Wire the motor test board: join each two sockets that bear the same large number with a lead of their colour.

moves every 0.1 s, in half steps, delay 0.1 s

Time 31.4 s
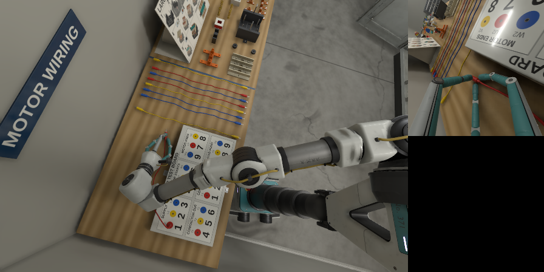C574 R479709300524564573480577439018t500484700i514506699m487506699e548632262

Ri501506502m498506502
hold
Ri501506502m498506502
Ri501507502
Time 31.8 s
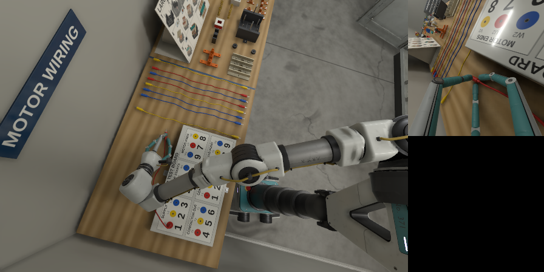C574 R479709300524564573480577439018t500484700i513506699m486507699e547630263

Rm498507501
Rt500496500i487494497m513494497
Ri478489491m522489491
Ri481490492m519490492
Ri485497494m514496494
Ri486501495m513500496
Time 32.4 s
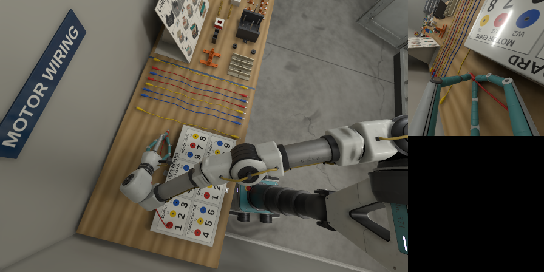C574 R479710300524564573480577439010t500480700i507499697m493499697e547630263

hold
hold
hold
hold
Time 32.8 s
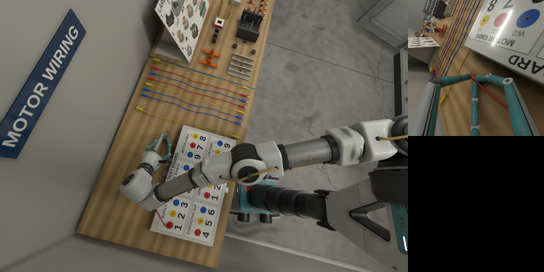C574 R479710300524564573480577439010t500480700i507501697m493501697e547630263

hold
R509482496
R510468494e479452559
R515442487498500502500e471422592
R521424480493500503500
R529412470485498505500
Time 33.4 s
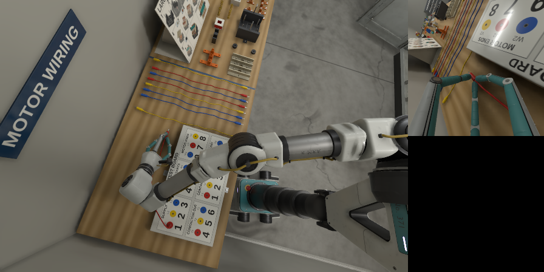C574 R480705299523564573480576439010t500480700i507501697m493501697e543618278

R539414462472494508500
R547418453461492510500
R554424449448490513500e529398648
R562430442435488514500
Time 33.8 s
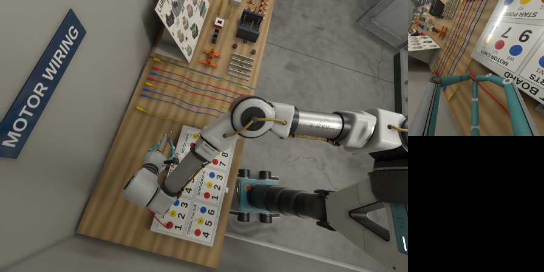C574 R486691292517577562479564426010t500480700i507501697m493501697e544598301

R568440435427486515500
R570448434421484513500
R570458432420484511500
R570466432420484511500
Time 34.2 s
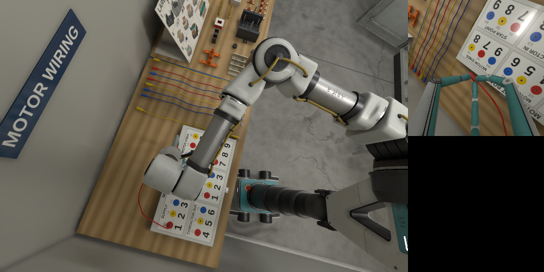C574 R497681278503598520483520404010t500480700i507501697m493501697e556590329

R571474430420484509500
R569478427419484507500
R569482427419484505500
R570486425420484503500
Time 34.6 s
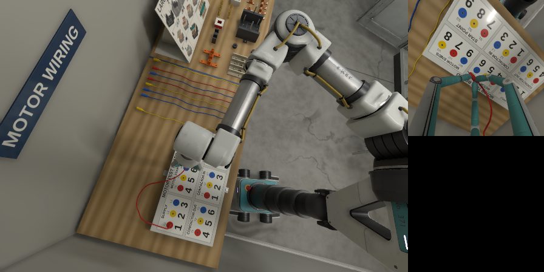C574 R507677264498598479491479403010t500480700i507501697m493501697e572597348

R576486416428484502500
R580488405438486501500
R581504403457492501500e531536519
R571528411
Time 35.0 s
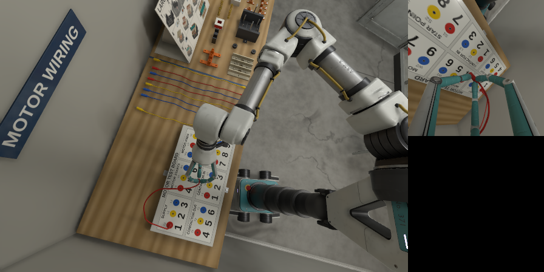C574 R520674248499581442500442419010t500480700i507501697m493501697e583605356

R551550438
R526564467
R511560488
R502548498
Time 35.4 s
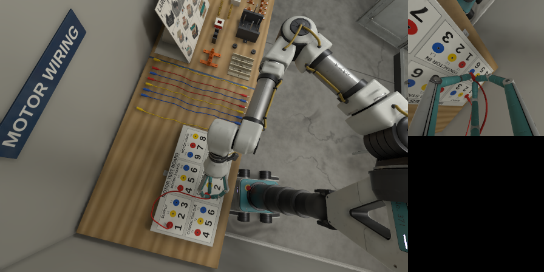C574 R527682237500577437500437423010t500480700i507501697m493501697e582610355

R502528500
hold
hold
hold
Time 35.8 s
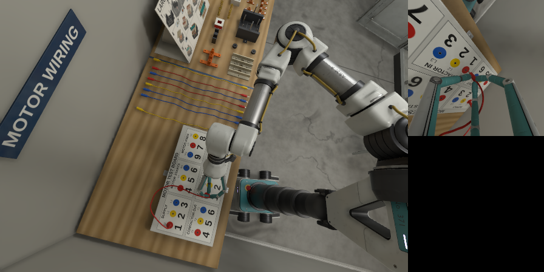C574 R527688238500577437500437423010t500480700i507501697m493501697e582612355

hold
hold
R501498496
R501500496
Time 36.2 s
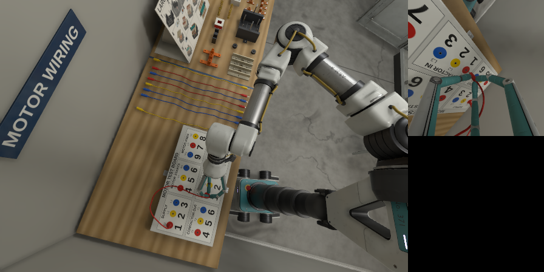C574 R527688238500577437500437423010t500480700i507501697m493501697e582612355

hold
hold
hold
hold
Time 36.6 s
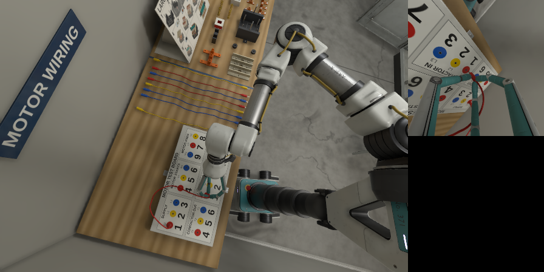C574 R527688238500577437500437423010t500480700i507501697m493501697e582612355

R502502498499498504500
R502508500498498508500
R504512501
R504514501
R504512499
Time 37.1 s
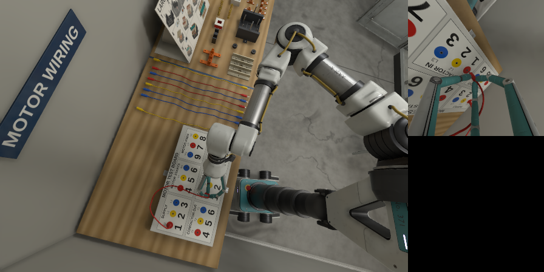C574 R527689238498577436503436423010t500480700i507501697m493501697e583613355

R502510498
R502506498
R502504498
hold
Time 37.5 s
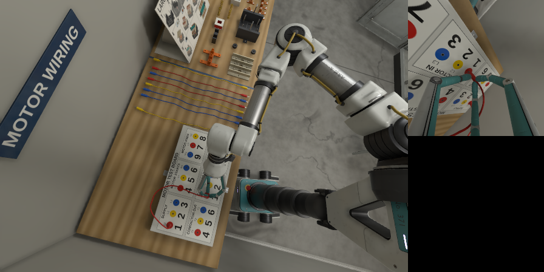C574 R527691238498577436503436423010t500480700i507502697m493501697e583614355

hold
hold
R504508501504504499500
R503518503507506495500
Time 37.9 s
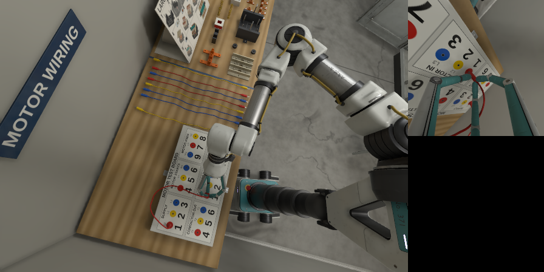C574 R527691238497577436503436423011t500480700i507502697m492502697e583614355

R507532506508508493500
R508540508508508493500e498504498
R508542508e502504500
R510542508e504508501
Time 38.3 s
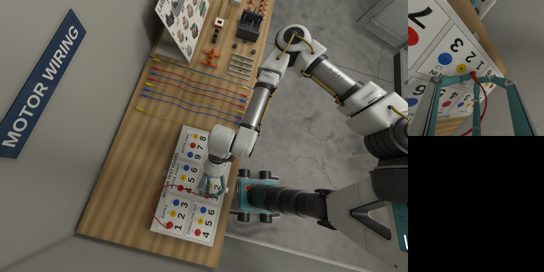C574 R527695240496579439498439421015t500480700i506509697m492508698e583614355

R509534506e506512501
R508528502m512491496
R506510493m512489496
R501494486505500495500
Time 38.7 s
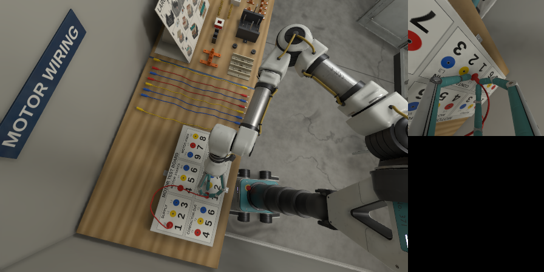C574 R528696240496579438498438421019t500480700i505511697m491512698e583615355

R500488482
R500486484
R501490488i487495495m511495497
Ri487498496m511498497
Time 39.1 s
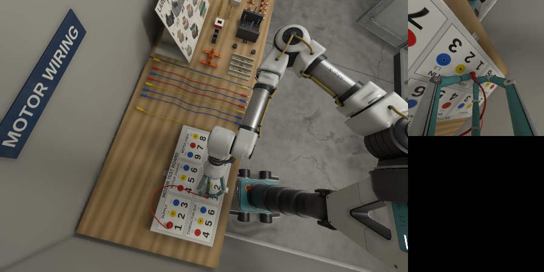C574 R527694238497580440496440420011t500480700i506503697m492503697e581614354

Ri487500496
Ri487501496m510498497
hold
Rt500504500i509506503m494506502
Ri510507503m493508503
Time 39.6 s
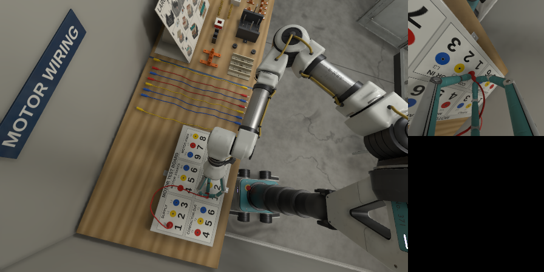C574 R527694238498580440497440420011t500481700i507503697m491503698e581614354

Ri511508503m492509503
R502496500i504502501m497503501
R503494505i499499500m500499500
R502484511m502498499
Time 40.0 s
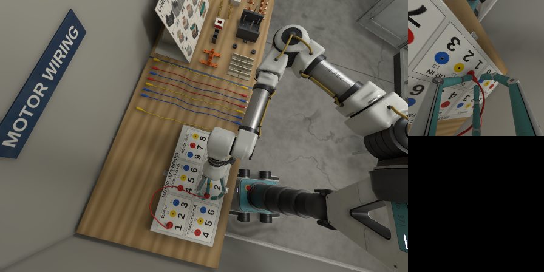C574 R527694238497580440497440420023t500484700i516510700m485510700e581614354

R504470519
R504444530
R505418540502502500500
R505388540510514500500
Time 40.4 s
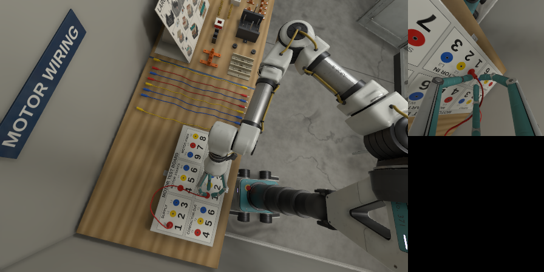C574 R527686243497580440496440420020t500484700i514509700m486509700e585610357

R512376539521530497500e533432528
R521392544532548493500e524430520
R530424552539560490500
R535460557542566485500
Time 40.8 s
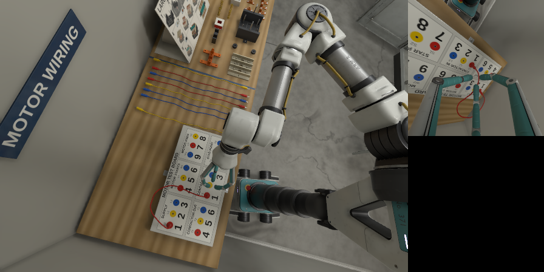C574 R530668252487589455475453415020t500484700i514508700m486509699e589599361

R535480557543570481500
R531494556543570475500
R529502556541570470500
R527506555536570467500
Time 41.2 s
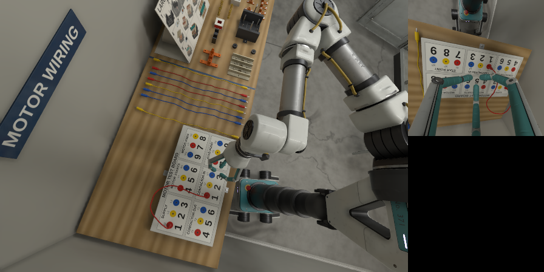C574 R536667266489599488433484428020t500484700i514508700m486509699e585593357

R526508557533572464500
R526512559529572461500e474480478
R525516561526570457500
R523518561520570455500
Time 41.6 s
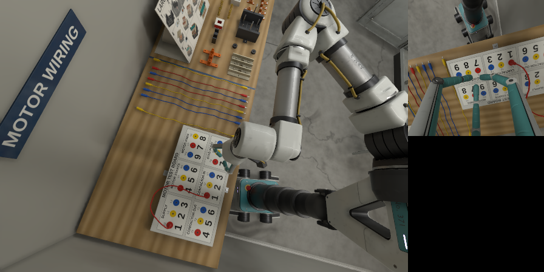C574 R541669276508600503410509458020t500484700i514508700m486509699e579589353

R523522562514570454500
R523524564508570453500
R522526566505570452500
R524530567500570453500
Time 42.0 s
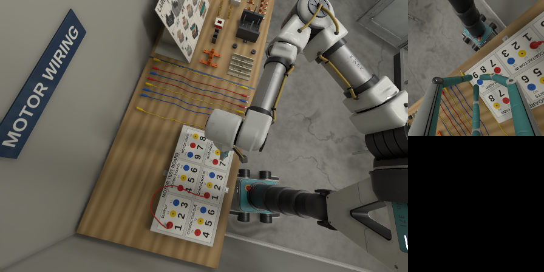C574 R547674289540592498409540503020t500484700i514508700m486509699e581592355

R524536567496570452500
R526542569490570455500e544532530
R525550571485570456500e548532531
R529568574480566461500
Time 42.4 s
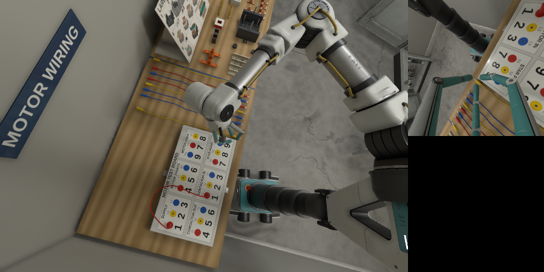C574 R552679298557579475428562531020t500484700i514508700m486509699e588597360

R531586572481560465500
R528600557485542476500
R520602537491524486500
R511584517497510495500
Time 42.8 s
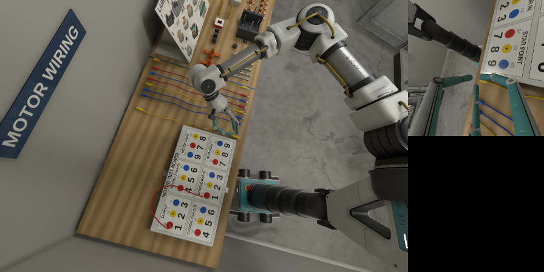C574 R556695307558565451451576542020t500484700i514508700m486509699e594605363

R505560503
R502532498
hold
hold
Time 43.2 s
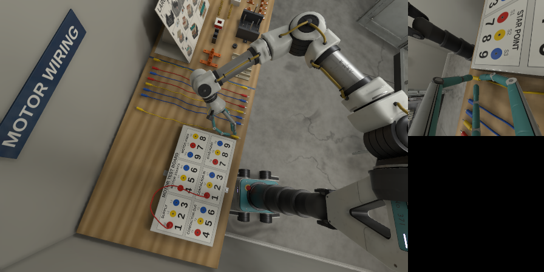C574 R557703308558564450452577542020t500484700i514508700m486509699e592609362

R500498498
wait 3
R505502495
R510506492
R517516487
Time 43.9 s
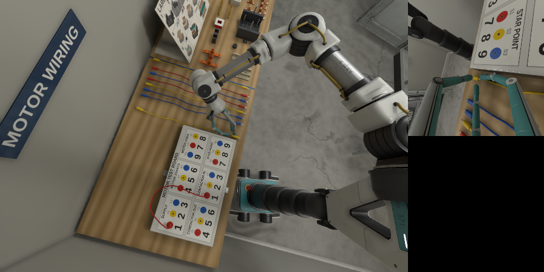C574 R557704308558564450452577542020t500484700i514508700m486509699e592609362

R520522486500498500500
R517524489
R512520492
R506510499500492500500e484502490
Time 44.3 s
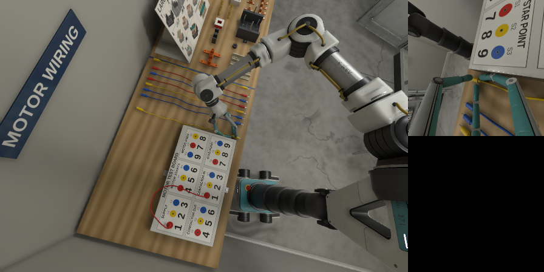C574 R559708306558564450451577542020t500484700i514508700m486509699e593611361

R505502505500482502500
R504498511500470502500
R503498513500464500500m499500500
R505498515500460500500
